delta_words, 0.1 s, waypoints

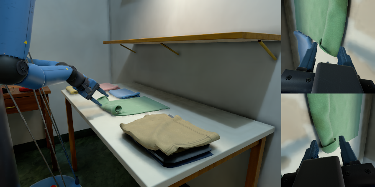R -201 269 924, 57 69 45, 54 -73 42, 49. L -275 268 1050, 67 69 28, -63 73 -26, 49. Base. Camera 350, 0 25 97, 100 0 0

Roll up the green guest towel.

R left 2 up 2 near 2 tipaway 0 L left 3 up 2 near 2 tipaway 0 B514502500
